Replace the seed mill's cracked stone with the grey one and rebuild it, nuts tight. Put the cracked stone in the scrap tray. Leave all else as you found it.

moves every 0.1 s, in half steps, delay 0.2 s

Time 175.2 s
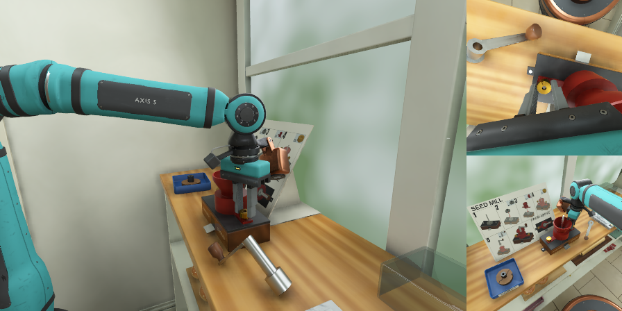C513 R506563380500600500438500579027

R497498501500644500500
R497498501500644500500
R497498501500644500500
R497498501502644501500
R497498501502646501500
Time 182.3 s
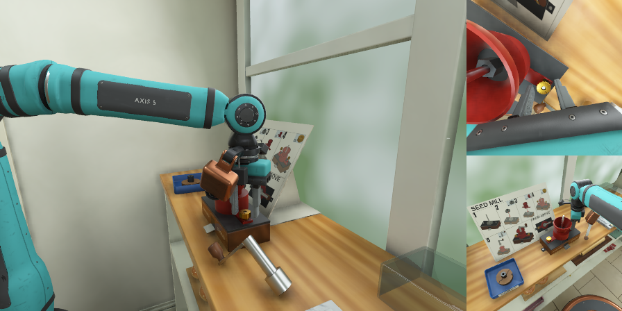C513 R506563380500600500593500462040

R497470498500498500500
R495454488497486501500
R494446474493468500506
R492448449486438501500
R489456427480412502500
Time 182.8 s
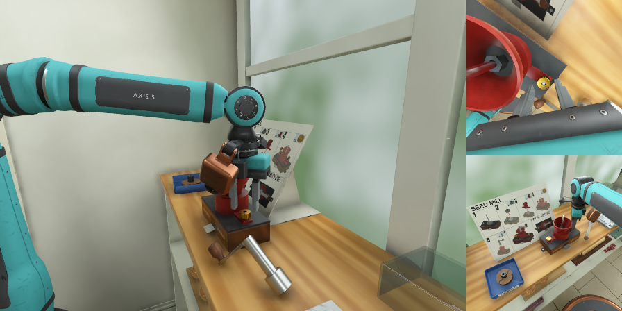C513 R506557378500600499595500469046

R490466411475392499500
R491476404471382497500
R494488404473380491500
R499498409475386488500
R501512422479406488500
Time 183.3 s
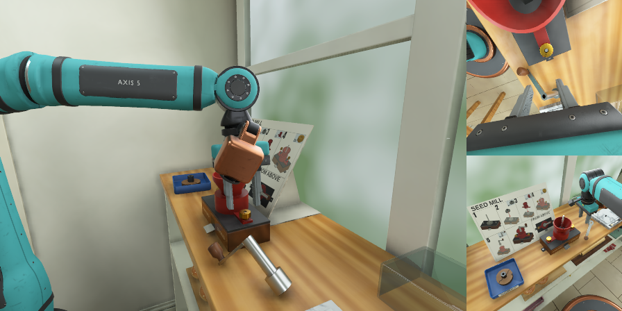C513 R504551361507599485592499540046

R506526439484428488500
R507530460491456492500
R506530478
R503520490
hold
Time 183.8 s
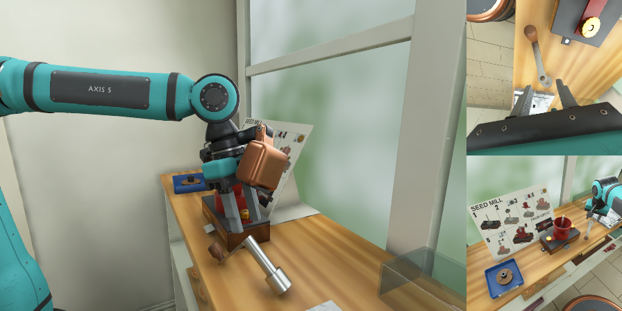C513 R506556349522596483562500579046

hold
hold
hold
R499510497498500496500
R503526495496500495500
R508544491
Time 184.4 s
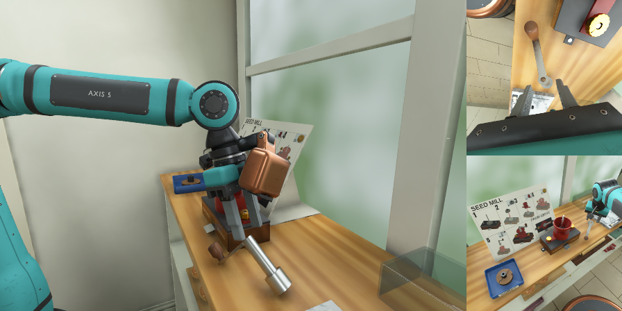C513 R506557349523596482562500579046

R510554490
R510548490
R507536492500500500485
R503520495
R501508498
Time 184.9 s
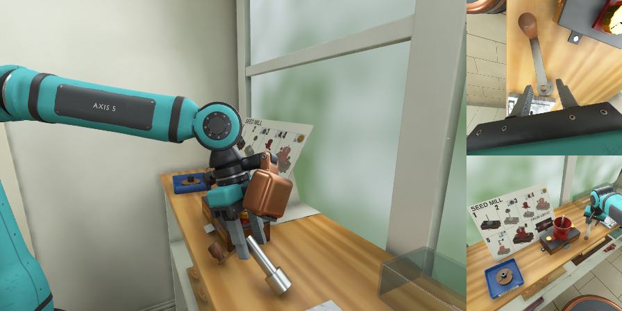C513 R508567347524595481562500579040

hold
R500498500499500497479
hold
hold
R497498501500500500500
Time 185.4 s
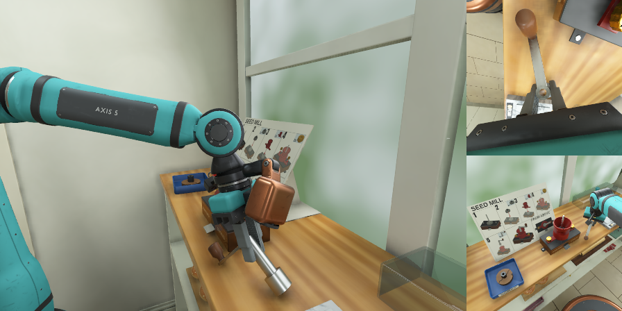C513 R509568347525595481562500579022

R497496501
R497484501500498500500
R497468505501492503500
R492442521505474507500
R491420539508452514500
R484398563510424522500
R480384578511398529500
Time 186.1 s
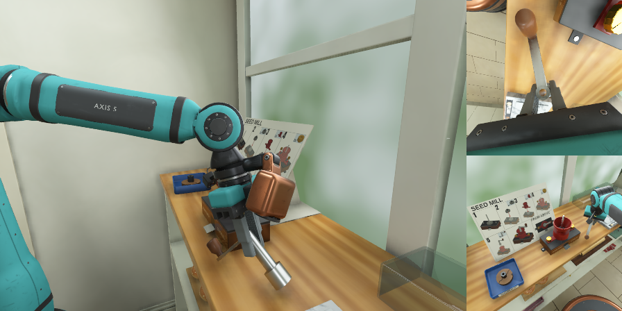C513 R508563348524596484555501584022

R474376592507380536500
R472376595502372540500
R471378594494368543500
R473382591487368543500
R474384589479366541500
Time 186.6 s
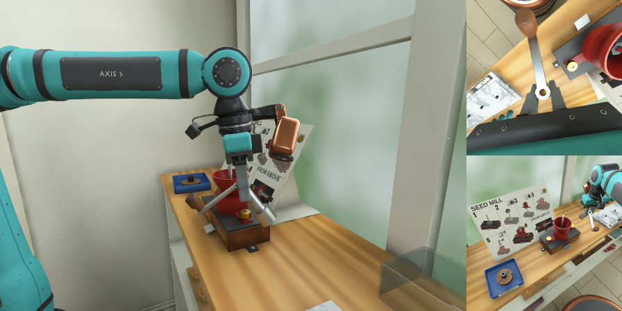C513 R504540365506600499482502598022

R476388585473368535500
R479392585465368528500
R482400582463370520500
R487414578461376512500
R493434572462386506500
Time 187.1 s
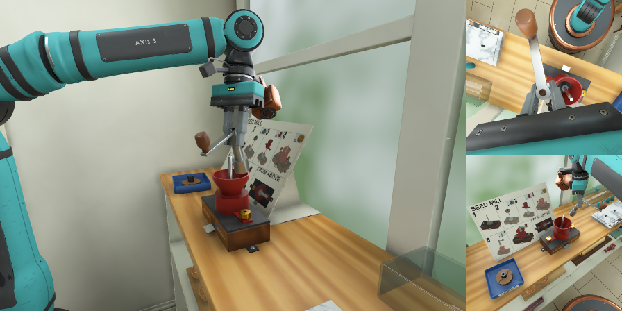C513 R499517383491597475409502541022

R494466561468404500500
R497496549476424498500
R498532531485452498500
R499556518492474498500
R499558506
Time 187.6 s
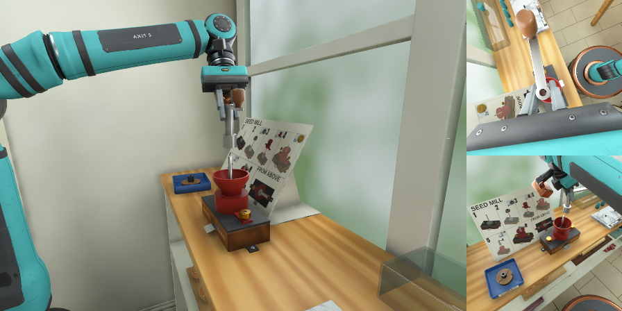C513 R498509396515588454405500469022

R497546501
hold
R498510499
hold
hold
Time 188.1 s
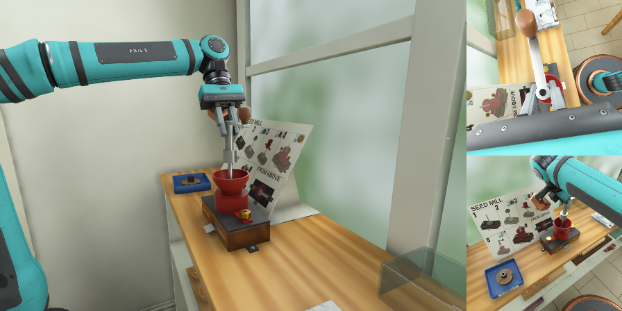C513 R498519397519587454407500462022

hold
hold
R498496499498498499500
R498500499
R498510499
R498524499
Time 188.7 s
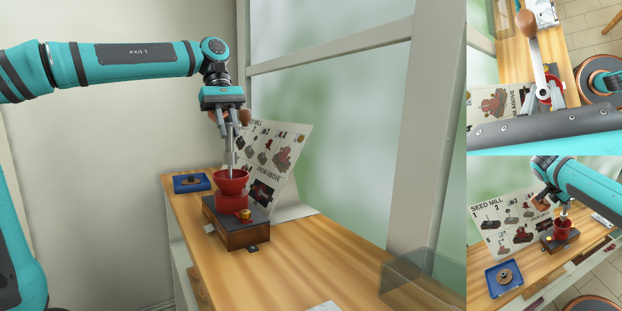C513 R499519397519587454408500462022

R500544500498500499500
R498560499
R498566499
R498560499
R497546501
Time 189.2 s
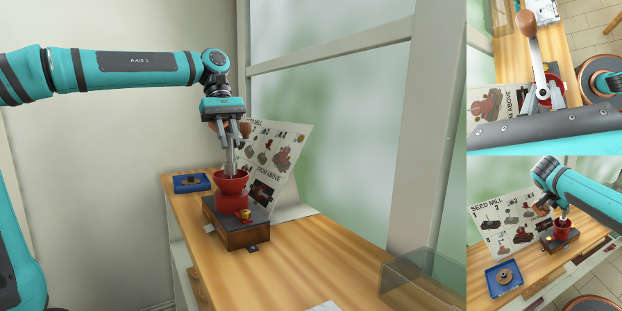C513 R499529397520586453408500462022

R497530501
R497514501
R498504499
hold
hold
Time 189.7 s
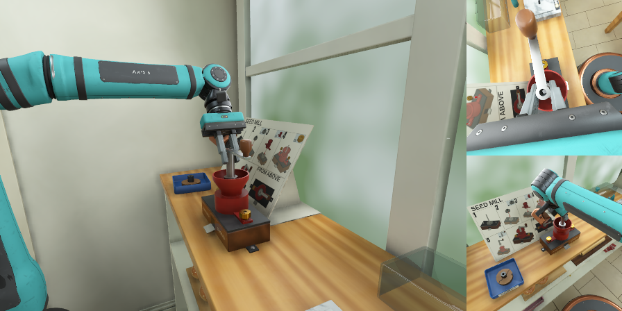C513 R499536397520586453408500462022

R498510499
R498522499
R498528499
R498526499
hold
hold
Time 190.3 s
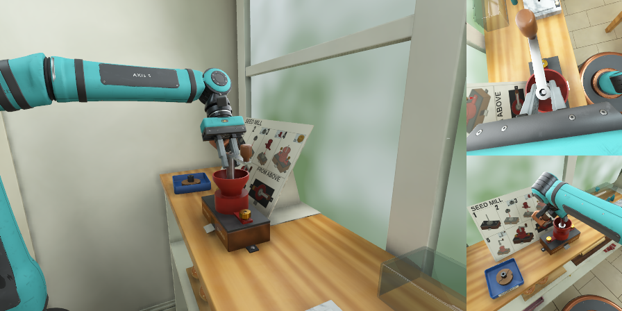C513 R499540397520586453408500462022

hold
hold
R498498499500500500524
hold
hold
hold
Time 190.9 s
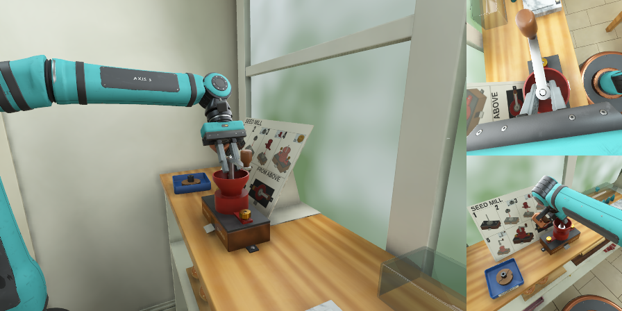C513 R499542397520586453408500462041

R497498501
R494488506
R492472514
R486444529
R480418542500500500540
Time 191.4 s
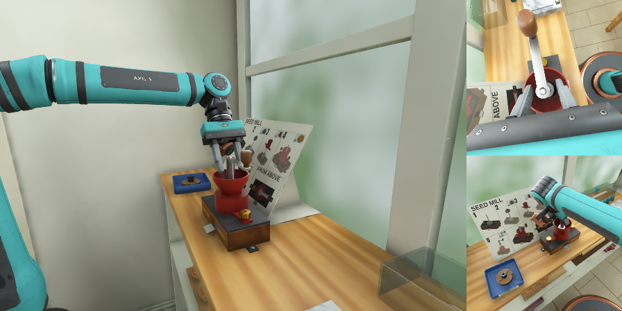C513 R498540398520586453408500462046

R477402551500500500540
R476398553500500500540
R477410547500500500534
R482428536
R487452522
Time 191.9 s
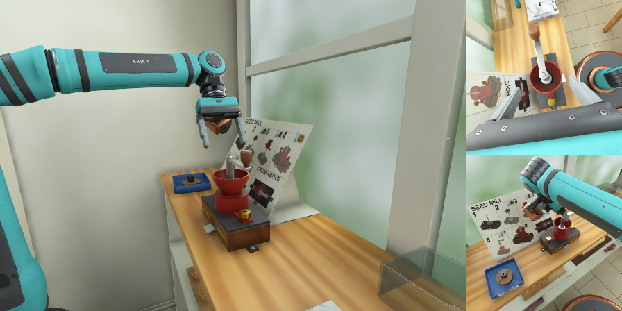C513 R494522408520586453408500461110

R493472512
R497486505
hold
hold
hold
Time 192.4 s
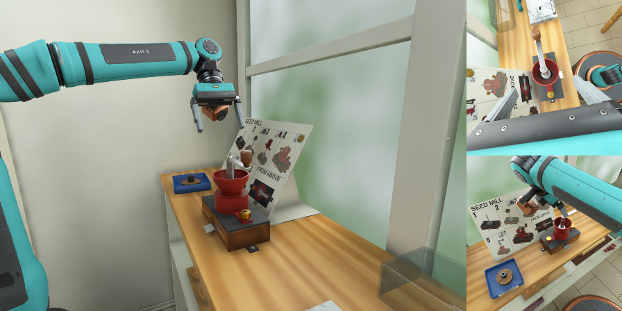C513 R493516411520586453408500462110

hold
hold
hold
hold
hold
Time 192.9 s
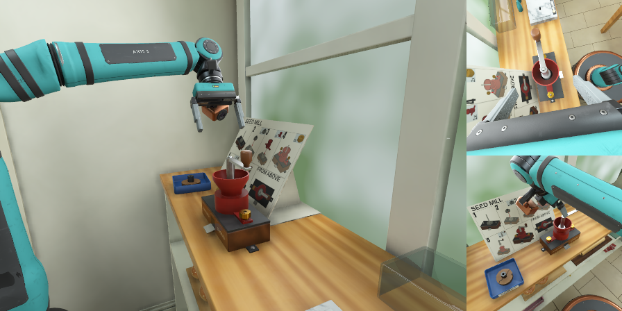C513 R493516411520586453408500462110

hold
hold
hold
hold
hold
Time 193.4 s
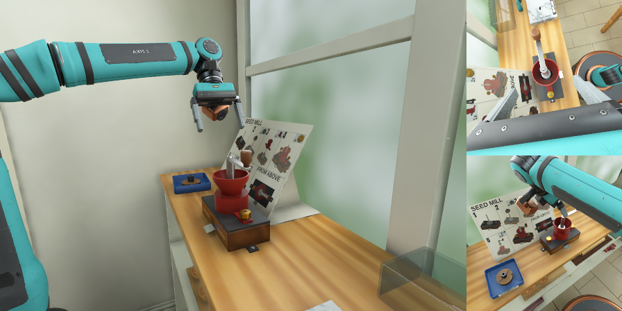C513 R493516411520586453408500462110

done
